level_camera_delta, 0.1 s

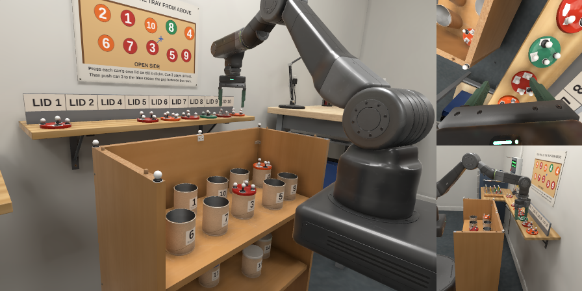R 62 68 1141, 2 100 6, -98 0 21, 88. Base. Camera 390, 1 22 98, 100 -4 0

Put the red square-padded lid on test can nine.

R475502531499499501500 B500500500
